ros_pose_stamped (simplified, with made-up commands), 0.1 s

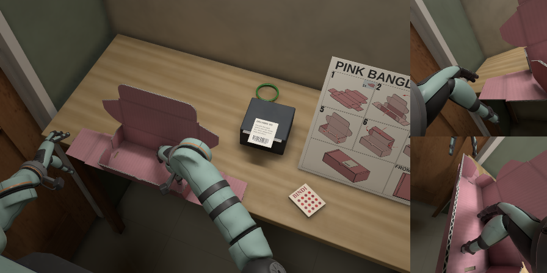R 503 -46 794, 1 1 -100, 51 86 1, 68, tips 13 -1 105, 18 80 105, 3 80 105. L 442 225 808, 54 -15 -83, -75 -54 -39, 81, tips 12 11 103, 18 -89 104, 3 -90 105. Base. Camera 70 -379 1743, 49 26 -83, 40 -92 -5
right_pose: {position: {x: 0.5035, y: -0.0457, z: 0.7943}, orientation: {x: 0.266, y: 0.964, z: 0.004, w: 0.005}}
right_gripper: {position: 0.0680}
right_thumb: {thumb_x: 0.0127, thumb_y: -0.0009, thumb_z: 0.1048}
right_index: {index_x: 0.0176, index_y: 0.0797, index_z: 0.1053}
right_middle: {middle_x: 0.0035, middle_y: 0.0798, middle_z: 0.1050}
left_pose: {position: {x: 0.4417, y: 0.2252, z: 0.8084}, orientation: {x: -0.830, y: 0.476, z: -0.283, w: 0.072}}
left_gripper: {position: 0.0806}
left_thumb: {thumb_x: 0.0125, thumb_y: 0.0106, thumb_z: 0.1032}
left_index: {index_x: 0.0180, index_y: -0.0893, index_z: 0.1042}
left_middle: {middle_x: 0.0034, middle_y: -0.0896, middle_z: 0.1052}
base: {forward: 0.0000, left: 0.0000, turn_left: 0.000}

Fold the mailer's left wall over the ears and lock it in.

right_pose: {position: {x: 0.5035, y: -0.0466, z: 0.7843}, orientation: {x: 0.266, y: 0.964, z: 0.000, w: 0.000}}
right_gripper: {position: 0.0670}
right_thumb: {thumb_x: 0.0130, thumb_y: 0.0023, thumb_z: 0.1045}
right_index: {index_x: 0.0175, index_y: 0.0793, index_z: 0.1052}
right_middle: {middle_x: 0.0028, middle_y: 0.0827, middle_z: 0.1063}
left_pose: {position: {x: 0.4454, y: 0.2361, z: 0.8004}, orientation: {x: -0.848, y: 0.421, z: -0.299, w: 0.123}}
left_thumb: {thumb_x: 0.0125, thumb_y: 0.0104, thumb_z: 0.1030}
left_index: {index_x: 0.0180, index_y: -0.0890, index_z: 0.1045}
left_middle: {middle_x: 0.0034, middle_y: -0.0894, middle_z: 0.1050}
base: {forward: 0.0001, left: 0.0001, turn_left: 0.000}
